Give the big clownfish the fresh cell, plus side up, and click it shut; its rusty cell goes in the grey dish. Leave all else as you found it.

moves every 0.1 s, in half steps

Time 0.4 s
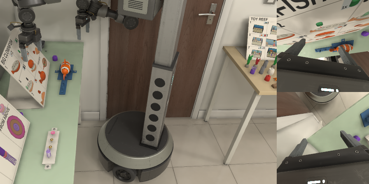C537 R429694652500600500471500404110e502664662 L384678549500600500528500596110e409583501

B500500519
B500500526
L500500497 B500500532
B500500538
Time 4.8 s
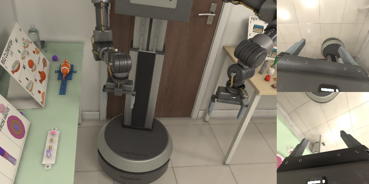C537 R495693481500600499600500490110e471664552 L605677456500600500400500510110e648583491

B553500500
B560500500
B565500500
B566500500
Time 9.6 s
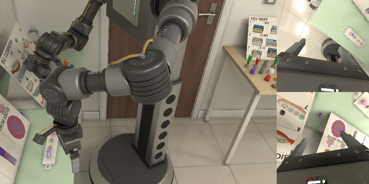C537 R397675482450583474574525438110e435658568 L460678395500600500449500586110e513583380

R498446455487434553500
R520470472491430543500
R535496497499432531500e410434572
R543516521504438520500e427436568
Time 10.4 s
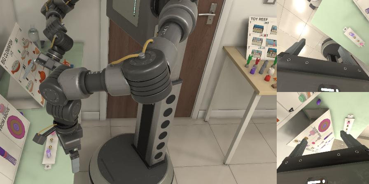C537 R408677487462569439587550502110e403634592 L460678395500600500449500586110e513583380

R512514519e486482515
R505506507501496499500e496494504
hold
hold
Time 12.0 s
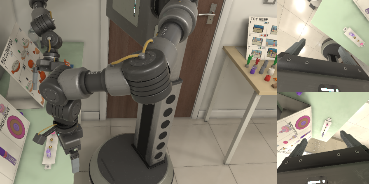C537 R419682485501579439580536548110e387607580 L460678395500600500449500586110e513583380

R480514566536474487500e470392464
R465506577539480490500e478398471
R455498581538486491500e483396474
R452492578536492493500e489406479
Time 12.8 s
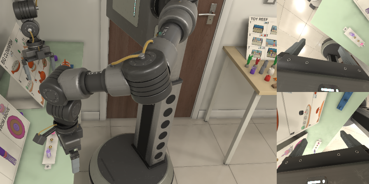C537 R405680513517596480574501568110e381574573 L460678395500600500449500586110e513583380

R493494510504500498500
hold
hold
hold
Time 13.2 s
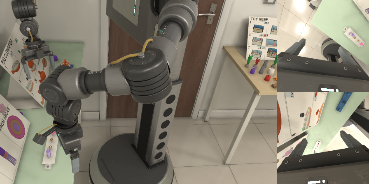C537 R404680513518597481573500568110e381572573 L460678395500600500449500586110e512583380

L498500509499504501460
L492500520499510501460
L485502540499518504460
L476502556497524506460
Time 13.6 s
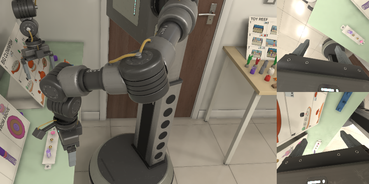C537 R404680513518597481573500568110e381572573 L458678400498600500457500590079e511583381

L469504575496532507460
L465502582498536509464
L464502589498538509500
L466502591498538509500e447508525
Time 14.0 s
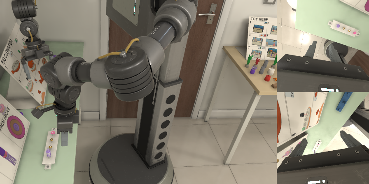C537 R404680513518597481573500568110e381572573 L451679417492600498480500598036e503585384

L464504592499538510500e443506529
L463502594499536510500
L463502596500536511500
L462502598502538510500
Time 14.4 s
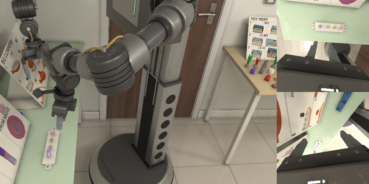C537 R404680513518597481573500568110e381572573 L444679436485599501506500600036e491587391

L462504598502538510500
L462504598502538510500
L463506599502538510500e445514548
L463506596503538508500e448510548
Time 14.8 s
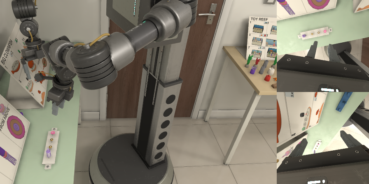C537 R404680513518597481573500568110e381572573 L436680456480598507533500595036e480591400

L463506596505538510500e453512549
L464508592505536510500
L464510592505536510500
L464512592506538508500
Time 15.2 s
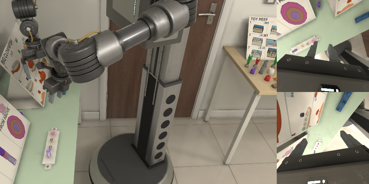C537 R404680513518597481573500568110e381572573 L429682472477596514553500585036e471594410

L464512589506538508500
L463514588506534508500
L464516584506526505500e466514558
L466516575503516503500
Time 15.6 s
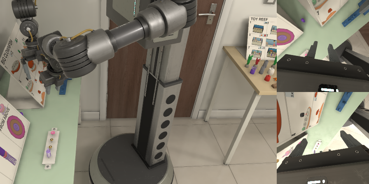C537 R404680513518597481573500568110e381572573 L421685492477594524572500569036e464598421

L476514556501508501500
L486510536
L494504516
hold
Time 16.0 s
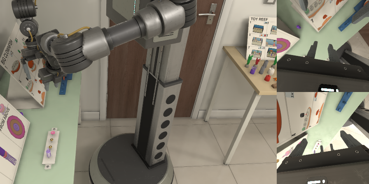C537 R404680513518597481573500568110e381572573 L418687499477594525574500567036e460600429

hold
hold
L500500500
B500500496
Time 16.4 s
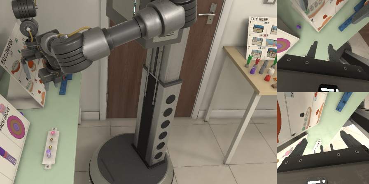C537 R404680513518597481574500568110e381572573 L418687499477594525574500567036e460600429

B500500487
B500500474
R500500503 L500500503 B500500460
B500500447
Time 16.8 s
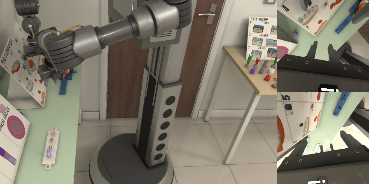C537 R403680523516597480579500561110e384572582 L416687507479594527579500561036e453600434

R499500504500502500500 B500500437
L500500503 B500500429
R501500501 L500500503 B500500424
R501500501 B500500422
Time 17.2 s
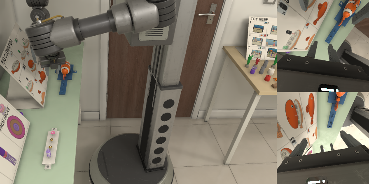C537 R403680549511597477590500543110e396572609 L412687531485594531590500543036e435600450

B500500422
R501498501 B500500427
B500500432
B500500440
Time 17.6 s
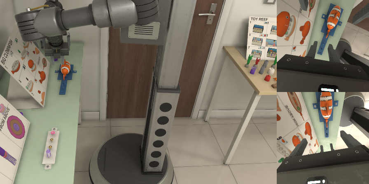C537 R409680574506597475597500523110e415572635 L414687554492594533597500524036e419600471

R500500497 L500498497 B500500451
B500500463
B500500478
R498500496 L498500496
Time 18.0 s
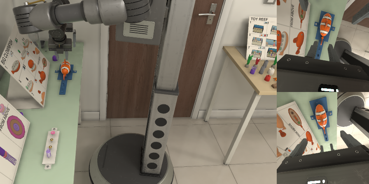C537 R413680584504597474599500514110e427573646 L416687564495594533599500515036e412600483

L500500494
hold
R500498497
R500498500500498500500
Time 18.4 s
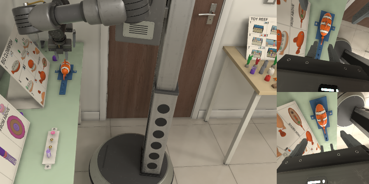C537 R413680584504597474599500514110e427573646 L416687564495594534599500515036e412600483

hold
hold
R501500499
hold
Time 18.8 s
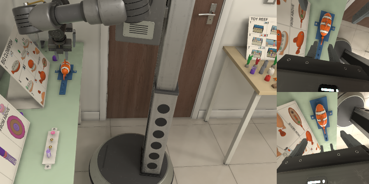C537 R413680584504597474599500515110e427572646 L416687564495594534599500515036e412600483

hold
hold
R500506500 L500506500
R500518500e500518500 L500520500e500518500
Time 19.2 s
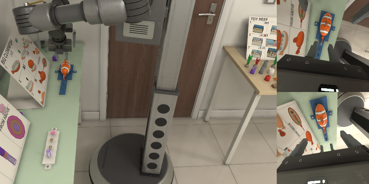C537 R413681584504597474599500515110e427573646 L416688564495594534599500515036e412600483

R500536500e500536500 L500536500e500536500
R500550500e500550500 L500550500e500550500
R500554500e500554500 L500554500e501552499
R500552500e500550500 L500552500e501550499
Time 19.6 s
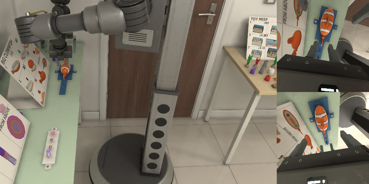C537 R413691584504597474599500515110e427582646 L416698564495594534599500515036e412609483

R500540500e500540500 L500540500e500542500
R500524500e501526501 L501524499e497528500
hold
L500498500
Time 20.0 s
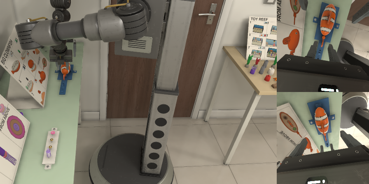C537 R413695584504597474599500515110e427588646 L416702564495594534599500515036e412615483

hold
hold
hold
R503512497500502500460e502522504 L499510507500500500490
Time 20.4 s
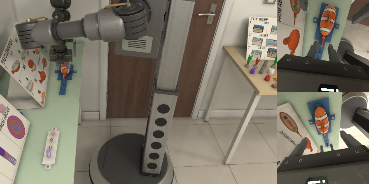C537 R413695584504597474599500515110e427587646 L416702564495594534599500515036e412615483

R504528496500502500460e505544507 L499522516500502500500
R505548494500504500460e507570507 L501538525500504500500
R505564494500504500460e507574501 L501548528500504500500
R506572497500502500472 L501554520
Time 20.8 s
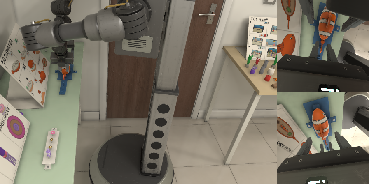C537 R414704583504597474599500513076e428599647 L416709568496594534599500513026e414619488

R503566497 L499552507
R501552499 L500542500
R500534497 L501528499
R500516500 L500514500
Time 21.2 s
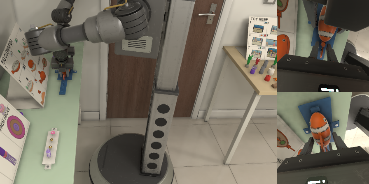C537 R414715582504597474599500513062e428608645 L416718569496594534599500512026e417625490

hold
hold
R500498500500502500460 L500500500500500500474
R499498499500502500460
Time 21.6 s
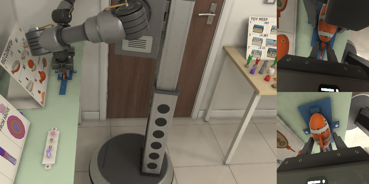C537 R414715583503597474599500512060e429608645 L416718569496594534599500512026e417626490

R500500500500500500460
R500500500500500500460
R500500500500500500490
R500500500500500500490
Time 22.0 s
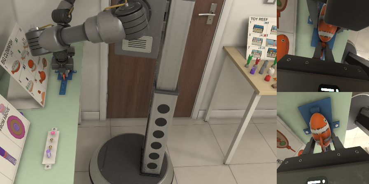C537 R414715583503597474599500512052e429608645 L416718569496594534599500512012e417626490

R500500500500500500490
L501504499
R500498500 L501508499
R500496500 L501510499
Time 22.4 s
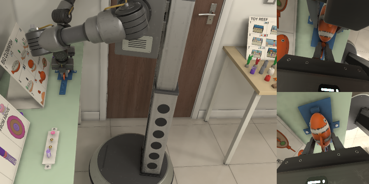C537 R414715583503597474599500512052e429608645 L416718569496594534599500512012e417626490

R500492500 L501512499
R500490500
R500488500
R500490500
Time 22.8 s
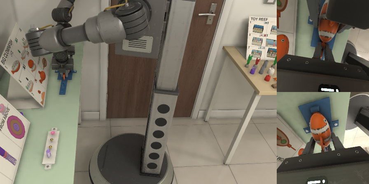C537 R414713582503597474599500512052e429607645 L416718569496594535599500513012e417626489

R499490499
R497494500 L501506499
R499496501 L501500499
hold
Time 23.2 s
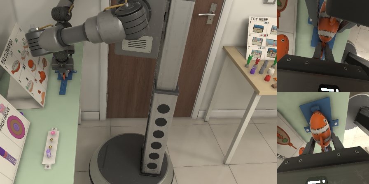C537 R414712583503597474599500512052e429606646 L416718569496594534599500513012e417626490

hold
hold
hold
R500486500500500500507 L500500500500500500514
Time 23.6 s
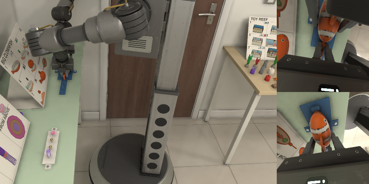C537 R414712583503597474599500512052e429606646 L416718569496594534599500513012e417626490

R500472503
R501460517e502462515
R500456538e513456533
R500462571
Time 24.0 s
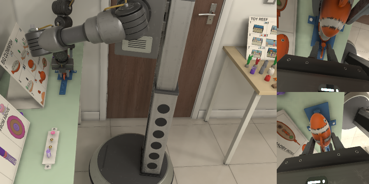C537 R414704587503597474599500512052e430600650 L416718569496594534599500513026e417626490

R501476596 L500496500
R501502612e560500580 L500486500
R501524612e558520567 L500472500
R500546603 L501458493497500500500
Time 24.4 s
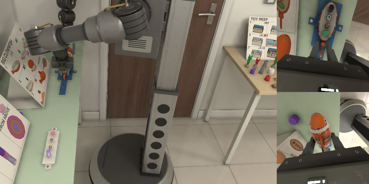C537 R414705609503596474599500512052e440599664 L416714569496594534599500513026e416624489

R501556591 L501448484492500500514
R501556566 L503454467479500497500
R499546543 L505466453467500494500
R500540524501500501500 L505472445462500495500e495448544
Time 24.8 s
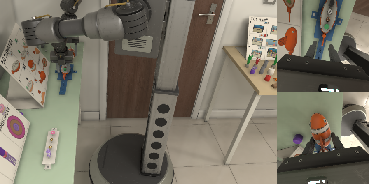C537 R414716622504597474599500512052e446604668 L417706562498598519599500513040e414616492

R501536514 L505472442463500496500
R500530506 L505476450470500497500
R500524500 L504484463479500497500
R501514499 L502492480
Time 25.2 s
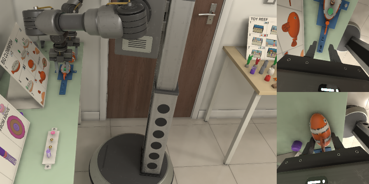C537 R414722623503597474599500512052e445609667 L417702553500600501599500512040e413609497

hold
R500500500
hold
hold
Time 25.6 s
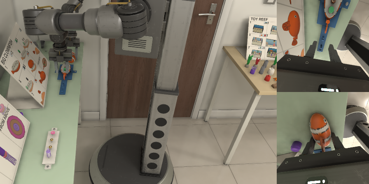C537 R414722623503597474599500512052e445609667 L417702553500600500599500512040e413608498

R500500500500500500512
hold
hold
hold
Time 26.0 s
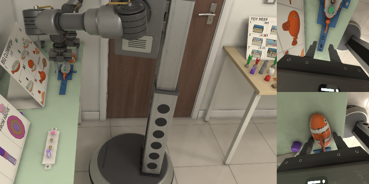C537 R414722623503597474599500512064e445609667 L417702553500600500599500512040e413608498

R500494500
R500482500
R500466497
R501450496e500460511
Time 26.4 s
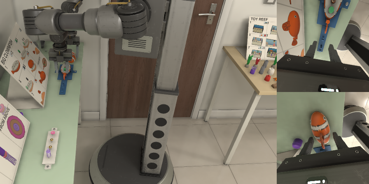C537 R414717623503597474599500512064e446607668 L417702553500600500599500512040e413608498

R498440487501500501500e496454507
R499442475506500500500e493462499
R499450450511500500462e474470478
R500462424517498502500
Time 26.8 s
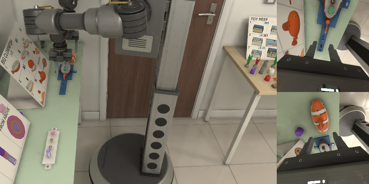C537 R414707618503597478599500512064e444599668 L417702553500600500599500512040e413608498

R499476407523498502500
R497488397523500502500
R498500398520500502500
R500508408517500502500e436508387
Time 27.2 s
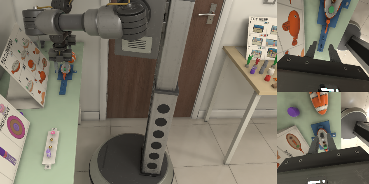C537 R414704596501600494599500512026e430599650 L417702553500600500599500512040e413609498

R500510426514500502500e452508404
R499508448510500501500e469506431
R502506472
hold
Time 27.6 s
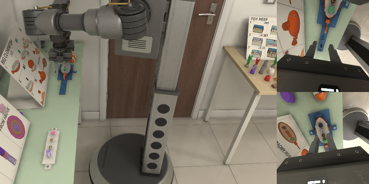C537 R413706587500600500599500512026e422600635 L417702553500600500599500512040e413609498

hold
hold
hold
R501506493
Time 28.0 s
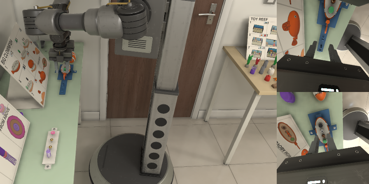C537 R414706587500600500599500512026e422600635 L417702553500600500599500512040e413609498

R502514486
R502528486
R502536489501500501500
R501532496
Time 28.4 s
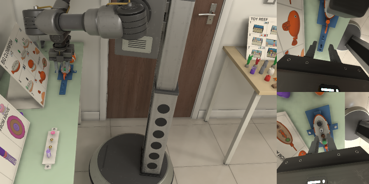C537 R414712584500600500599500512026e422604632 L417702553500600500599500512040e413609498

R501522499
R500512500
hold
hold
